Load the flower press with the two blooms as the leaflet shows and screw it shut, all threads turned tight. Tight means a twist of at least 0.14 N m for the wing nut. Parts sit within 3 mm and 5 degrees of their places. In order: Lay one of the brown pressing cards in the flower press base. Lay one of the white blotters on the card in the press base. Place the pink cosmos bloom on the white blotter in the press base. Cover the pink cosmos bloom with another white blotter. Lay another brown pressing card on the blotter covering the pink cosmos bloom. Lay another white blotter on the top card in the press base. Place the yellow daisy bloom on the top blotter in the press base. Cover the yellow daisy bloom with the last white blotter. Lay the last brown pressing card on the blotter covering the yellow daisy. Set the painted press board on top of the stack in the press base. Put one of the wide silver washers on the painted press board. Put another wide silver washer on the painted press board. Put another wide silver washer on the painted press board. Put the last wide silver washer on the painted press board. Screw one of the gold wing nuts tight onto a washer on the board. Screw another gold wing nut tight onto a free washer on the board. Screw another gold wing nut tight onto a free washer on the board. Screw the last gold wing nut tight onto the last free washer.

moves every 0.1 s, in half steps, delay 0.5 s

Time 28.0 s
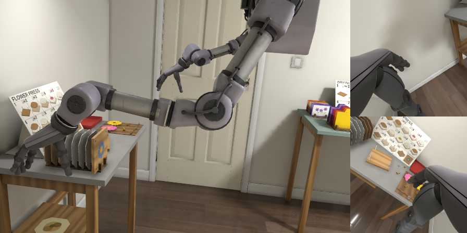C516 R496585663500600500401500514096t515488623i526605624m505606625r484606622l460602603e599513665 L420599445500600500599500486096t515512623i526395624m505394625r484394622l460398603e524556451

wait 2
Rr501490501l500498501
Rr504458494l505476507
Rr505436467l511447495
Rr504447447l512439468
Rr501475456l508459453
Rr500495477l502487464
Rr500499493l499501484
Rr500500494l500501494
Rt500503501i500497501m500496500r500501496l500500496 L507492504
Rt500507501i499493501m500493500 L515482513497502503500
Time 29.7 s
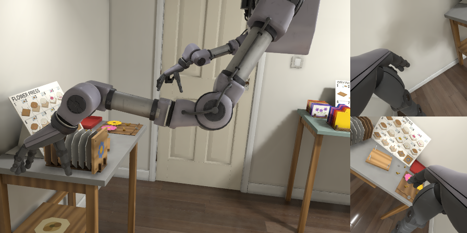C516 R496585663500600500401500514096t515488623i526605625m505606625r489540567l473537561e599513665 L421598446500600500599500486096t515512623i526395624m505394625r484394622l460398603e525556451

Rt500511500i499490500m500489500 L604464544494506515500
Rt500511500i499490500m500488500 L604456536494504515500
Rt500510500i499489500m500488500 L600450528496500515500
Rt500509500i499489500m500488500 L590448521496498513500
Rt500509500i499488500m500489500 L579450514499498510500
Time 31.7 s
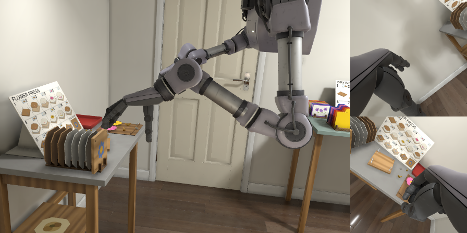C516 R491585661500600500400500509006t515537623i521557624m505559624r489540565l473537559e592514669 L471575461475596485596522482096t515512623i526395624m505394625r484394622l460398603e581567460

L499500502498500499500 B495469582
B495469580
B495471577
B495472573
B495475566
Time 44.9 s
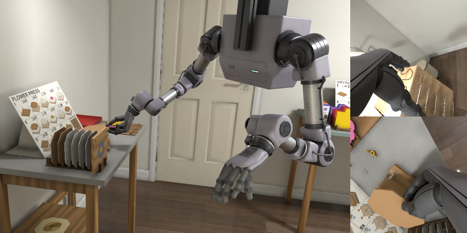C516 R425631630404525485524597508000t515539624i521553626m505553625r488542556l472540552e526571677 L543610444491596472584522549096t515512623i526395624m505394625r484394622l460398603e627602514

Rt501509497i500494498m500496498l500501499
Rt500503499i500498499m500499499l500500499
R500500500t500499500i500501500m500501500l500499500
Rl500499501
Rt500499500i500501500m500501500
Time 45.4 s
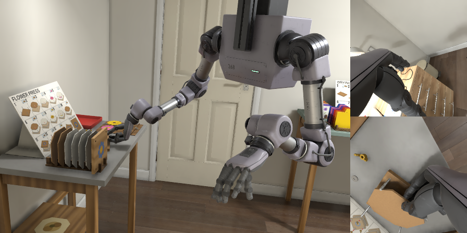C516 R424642630405527486526596510000t515539624i521553626m505553625r488542556l472540552e531582668 L543610444491596472584522549096t515512623i526395624m505394625r484394622l460398603e626602514

Rt500499500i500501500m500501500
Rt500497500i500503500m500503500
Rt500496500i500504500m500504500
Rt500498500m500503500
hold
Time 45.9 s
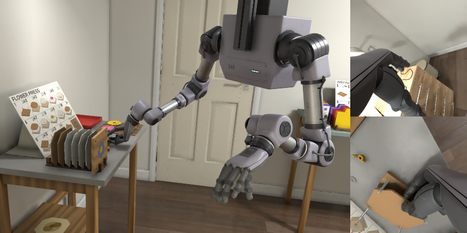C516 R425643630405527486526596510002t515538624i521555626m505554625r488542556l472539551e532583668 L543610444491596472584522549096t515512623i526395624m505394625r484394622l460398603e627602514

Rt500501500
R499500502500500492500
R499500502501500482500
R498498501501500475500
R498500499500500471500
R500500500498500468500
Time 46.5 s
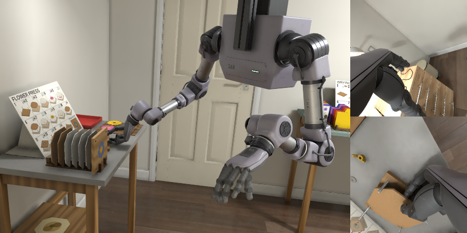C516 R425643630405527486526596510010t515534624i521559626m505558625r488542556l472539552e532583668 L543610444491596472584522549096t515512623i526395624m505394625r484394622l460398603e627602514

R502500501500500469500
R506502502501500473500
R508504502501500482500
R512504503501500488500
R512502503500500492500i500502500m500502500r500499503l500499502
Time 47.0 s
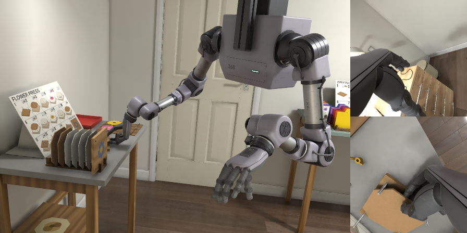C516 R425643631410542486541591510009t515535624i522559626m505558625r488542556l472539552e525579669 L543610444491596472584522549096t515512623i526395624m505394625r484394622l460398603e627602514

R510502501500500492500t500499500r500499505l500499504
R506502500i500501500r500499505l500499505
Rr500499505l500499505
R502502501501500498500r500499505
Rl500500502
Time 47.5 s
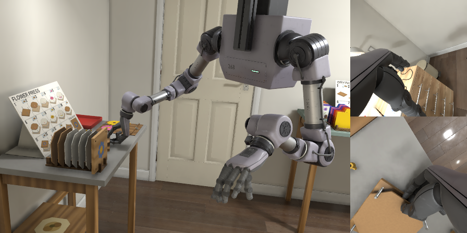C516 R427645631420559486558581510009t515535624i522559626m505558625r488542556l472539552e519576670 L543610444491596472584522549096t515512623i526395624m505394625r484394622l460398603e627602514

Rl500500501
R502498501r500500501l500500501
R506484502
R508466502499502502500i500499499m500499500
R499448504496512505500t500503499i500497499
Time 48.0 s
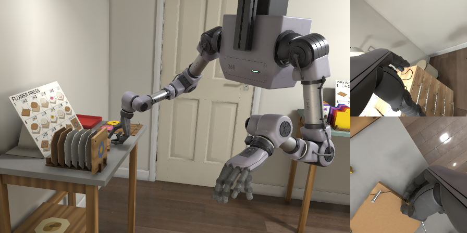C516 R428645631423562487561578510012t515534624i522561626m505560625r489540563l473537558e518576671 L543610444491596472584522549096t515512623i526395624m505394625r484394622l460398603e627602514

R491440504492530508500t500500501i500499500
R475446501480560513500t500502500i500499500
R459462499467586520500t501506498i500497499m500497498r500500498l500500498
R450476492460602524500t500499500i500501500m500500501r500500501l500500501
R450482486456606523500m500500501r500500501l500500501
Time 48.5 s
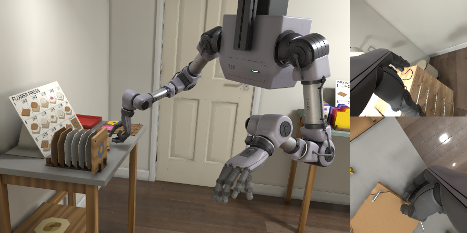C516 R429642631422562487561579510011t515534624i522560626m505560625r489540566l473537559e517572674 L543610444491596472584522549096t515512623i526395624m505394625r484394622l460398603e627602514

R454484472452604522500t499496501i500502501r500500501l500500501
R455484460450604523500
R459484441444604522500
R461482425440602521500
R462476406436598520500
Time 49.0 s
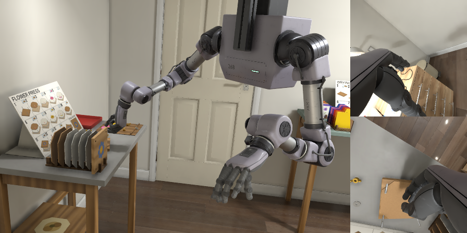C516 R422630633418552523542583462004t516538623i521557624m505558624r489540565l473537559e513568675 L543610445491596472584522549096t515512623i526395624m505394625r484394622l460398603e627602514

R462470392432594520500
R463460380430590520500
R463452373429586517500
R465444374429582515500
R468440379431578516500
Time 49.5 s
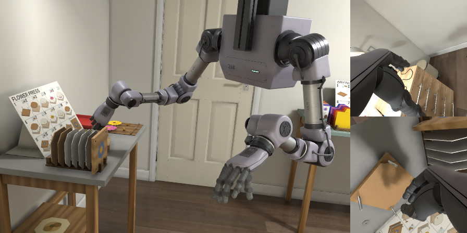C516 R412626623450561561469553421010t515534624i522559625m505559626r489540566l473537560e510588651 L543610444491595472584522549096t515512623i526395624m505394625r484394622l460398603e626602514

R474450393436570515500
R478468407442566515500
R486494440455552512500
R494514471470536510500
R500516494484520506500
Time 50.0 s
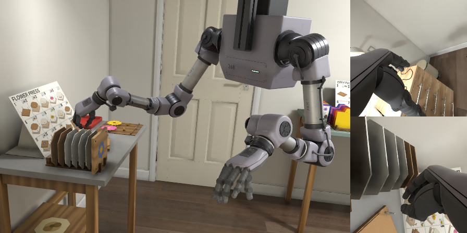C516 R403616592482590539410502456010t515534624i522559625m505559626r489540566l473537560e502595617 L543610444491595472584522549096t515512623i526395624m505394625r484394622l460398603e626602514

R501508498
hold
R500500500500500500500
hold
hold
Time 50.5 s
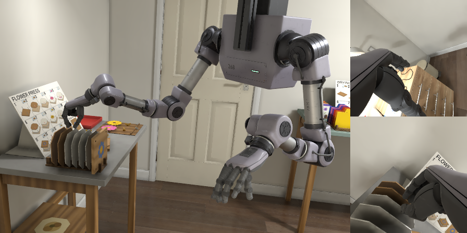C516 R398610571483598504402482510010t515534624i522559625m505559626r489540566l473537560e501593599 L543610444491596472584522549096t515512623i526395624m505394625r484394622l460398603e626602514

R500510500
R499520502
R501526502
R503522503
R502514501
hold
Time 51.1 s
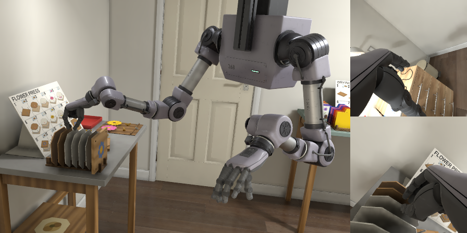C516 R399611570482598502403482514010t515534624i522559625m505559626r489540566l473537560e502594599 L543610444491596472584522549096t515512623i526395624m505394625r484394622l460398603e627602514

hold
Rt500501501i500498500m500497500
Rt500504501i499494500m500494500
hold
Rt500506500i499494500m500494500
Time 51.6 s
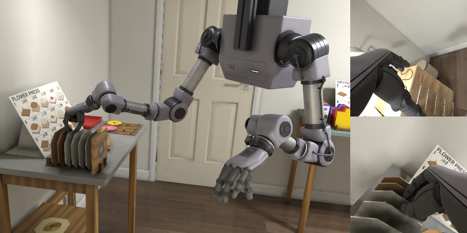C516 R399616571482598502403482513010t515534624i522559625m505559626r489540566l473537560e503595600 L543610444491596472584522549096t515512623i526395624m505394625r484394622l460398603e627602514

Rt500504499i500498499m500498499
Rt501508498i500496499m500496498r500500499l500500499
Rt502513495i500494497m500494496r500500497l500500497
Rt502516494i499492497m500492496
Rr500500497
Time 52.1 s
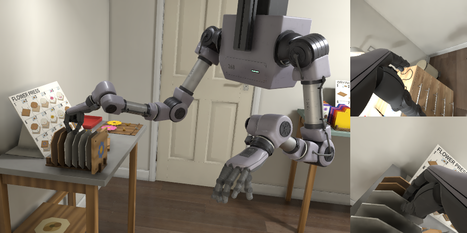C516 R399616571482598502403482513003t515537625i521555626m505554626r489540566l473537560e503595600 L543610444491596472584522549096t515512623i526395624m505394625r484394622l460398603e627602514

R500498500501500498500m500492496r500500497l500500498
R498482501498500491500i499492497l500500498
R495462503497500482500r500500497l500500498
R496440513496500476500r500501497l500500498
R499430527499498473500
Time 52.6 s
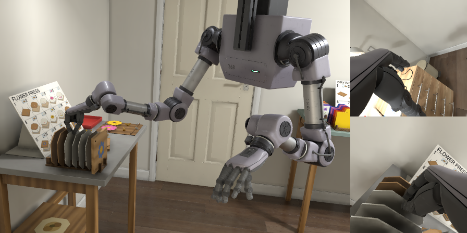C516 R399616571482598502403482513000t515540624i521553625m505552625r489540564l473538557e503595600 L543610444491596472584522549096t515512623i526395624m505394625r484394622l460398603e627602514

R501438554512488480500r500501497l500501498
R504454582526472491500
R512478611542456497500
R519496632554444501500r500501499l500501498
R523510639562436501500
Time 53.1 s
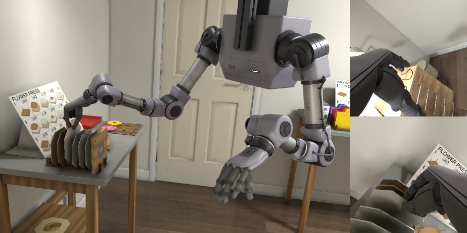C516 R399610572493600501401493514000t515540624i521552625m505552625r489540559l473537555e497591599 L543610444491596472584522549096t515512623i526395624m505394625r484394622l460398603e627602514

R525518634567430498500
R526532615571424497500
R524544598574420494500
R527548580577418493500
R527544568577416491500
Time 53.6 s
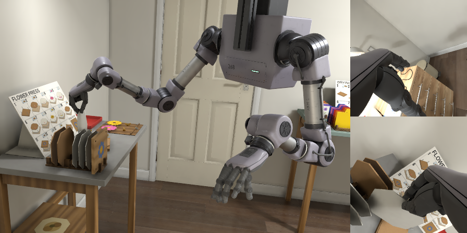C516 R401600595497596527401501485000t515540624i521552625m505552625r488542556l473539552e492588619 L543610444491596472584522549096t515512623i526395624m505394625r484394622l460398603e627602514

R528540556577412491500
R529536545577410491500
R535534531577408491500
R539534517574410490500
R543534504567412490500
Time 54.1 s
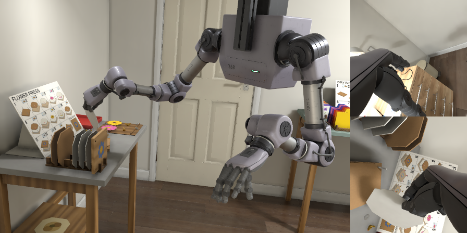C516 R406607626464564568432532434000t515540624i521552625m505552625r488542556l472539551e504584652 L543610444491596472585522549096t515512623i526395624m505394625r484394622l460398603e627602514

R542532497563414491500
R546536492558418493500
R545542488550424493500
R537544487541438495500
R525540492530452496500
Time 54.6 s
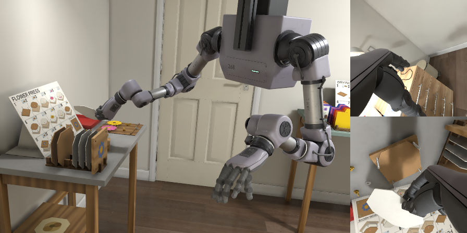C516 R413615635416524549491582443000t515540624i521552625m505552625r488542556l472539551e517574672 L543610444491596472585522549096t515512623i526395624m505394625r484394622l460398603e627602514

R513526497518474497500
R504510499507490498500
hold
hold
R498504501505500497500
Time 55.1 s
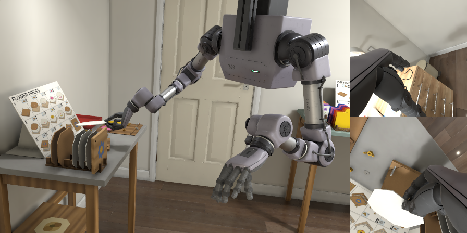C516 R423624631402519497519598490000t515540624i521552625m505552625r488542556l472539551e524566680 L543610444491596472585522549096t515512623i526395624m505394625r484394622l460398603e627602514

R497510503509500496500
R498522501512500495500
R498532501509500496500
R499540502
R500544500
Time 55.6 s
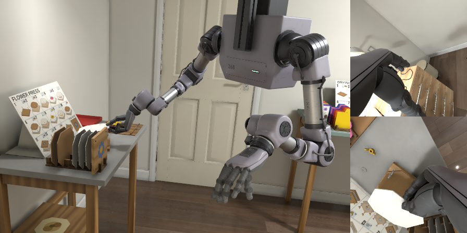C516 R425628630404521483521598504000t515540624i521552625m505552625r488542556l472539551e526567680 L543610444491596472584522549096t515512623i526395624m505394625r484394622l460398603e627602514

R500542500
R501534498
R500518500m500494497r500501500l500501500
Rt501511496i500494498m500495498
Rt500504499i500498499m500498499r500500499
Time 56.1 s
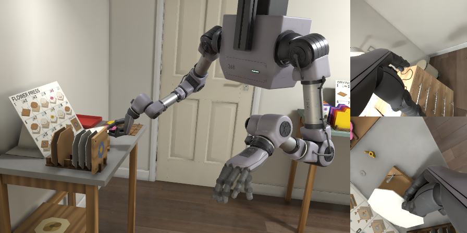C516 R425635630404525485524597511000t515540624i521552625m505552625r488542556l472539551e529576674 L543610444491596472584522549096t515512623i526395624m505394625r484394622l460398603e626602514

R500500500t500499500i500501500m500501500r500499500l500499500
hold
Rt500499500i500501500m500501500
Ri500501500m500501500
Rt500497500i500503500m500503500
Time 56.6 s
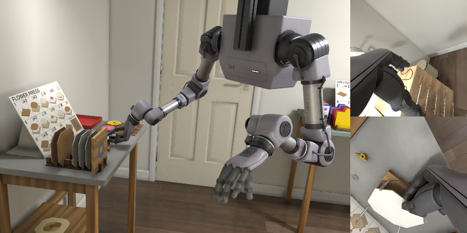C516 R425642630404525485524597511000t515540624i521553625m505552625r488543556l472540551e532582668 L543610444491596472584522549096t515512623i526395624m505394625r484394622l460398603e626602514

Rt500495500i501505500m500506500r500499503l500499502
Rt500496500r500499505l500499505
Rt500499500r500498507l500499506
Rr500499506l500500506
Rr500499505l500500504
R500500500501500498500
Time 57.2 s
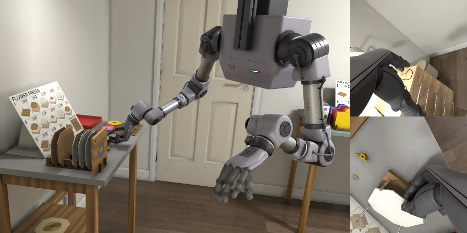C516 R425642630404525485524597511002t515537625i521555625m505554625r488542556l473539551e532582668 L543610444491596472584522549096t515512623i526395624m505394625r484394622l460398603e627602514

R500500500501500490500m500501500r500500502
R498498499499500481500
R498498501499502475500
R498498501500502471500
R500500500501502467500
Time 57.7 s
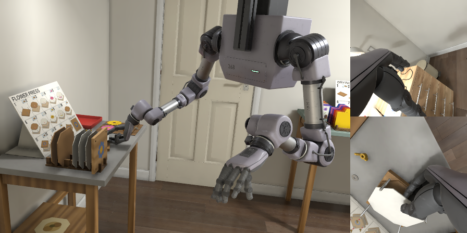C516 R425642630404525485524597511010t515535625i522559626m505559625r489540565l473538559e532582668 L543610444491596472584522549096t515512623i526395624m505394625r484394622l460398603e627602514

R502500501499500466500
R504500501499500473500
R508500502501500482500
R512504501501500488500
R512504501500500492500
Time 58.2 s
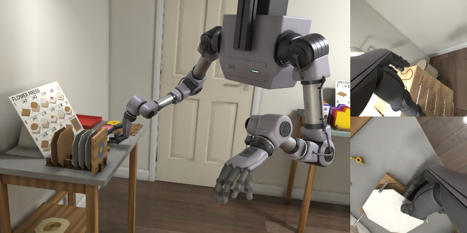C516 R425642631411543486542590510010t515535625i522559626m505560625r489540566l473538559e525579670 L543610444491596472584522549096t515512623i526395624m505394625r484394622l460398603e627602514

R508502502502500494500
R506502502502500494500
R504502499
hold
hold
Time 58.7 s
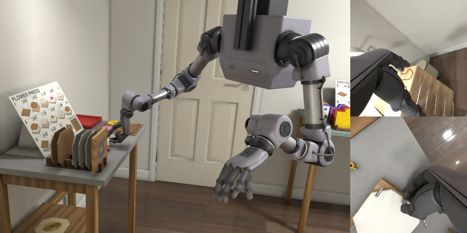C516 R427643631421559486558581510010t515535625i522559626m505560625r489540566l473538559e518575671 L543610444491596472584522549096t515512623i526395624m505394625r484394622l460398603e627602514

R504484501
R510468503500502500500t500499500i500501500m500501500
R511454511498506499500t500495500i500504500m500504500
R509452519495512495500t500492500i501508500m500508500
R504466537491530487500t500489500i501510500m500510500
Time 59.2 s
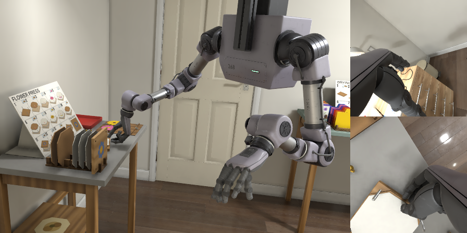C516 R428644631423562486561579511010t515535625i522559625m505560625r489540566l473538559e518575672 L543610444491596472584522549096t515512623i526395624m505394625r484394622l460398603e627602514

R499488554486550477500t500489500i501511500m500511500
R498512568481566472500t500488500i501511500m500511500
R497524576479578471500t500488500i501511500m500511500 L500500500
R501530577477586473500t500488500i501512500m500511500
R500526581477592473500t500488500i501512500m500511500
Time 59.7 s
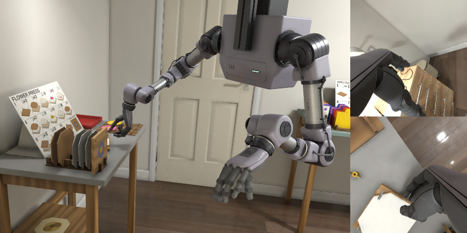C516 R431635634423563490563578505021t515529625i522565625m505565625r489540566l473538559e512559681 L543610444491596472585522549096t515512623i526395624m505394625r484394622l460398603e627602514

R495518577478598475500t500488500i501512500m500512500
R494514573477604477500t500488500i501511500m500512500
R490508566478606483500t500489500i501511500m500512500
R482500564479606488500t500489499i501509500m500511500
R471492560477606494500
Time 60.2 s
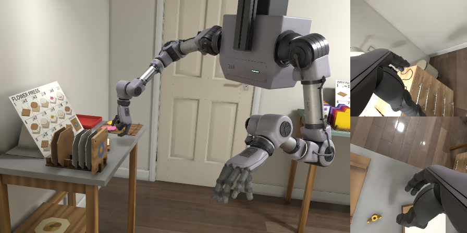C516 R431639651441579519566560455052t515513625i523580626m505580625r489540566l473538559e498538683 L543610444491596472585522549096t515512623i526395624m505394625r484394622l460398603e627602514

R465486557476606497500i500504500
R460480553476600504500
R454478554478594506500
R452486551476586510500
R454496547477578514500
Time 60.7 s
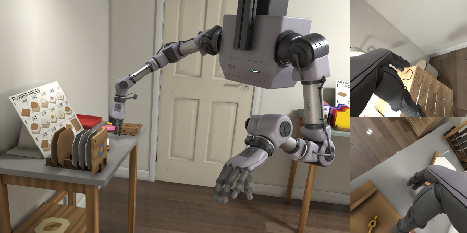C516 R430642671485592536506537407088t514496625i525598626m505598625r489540566l473538559e497540682 L543610444491596472584522549096t515512623i526395624m505394625r484394622l460398603e627602514

R461512543479566515500
R467526534481550515500
R482536520488528513500
R494538507495510509500
R500526500
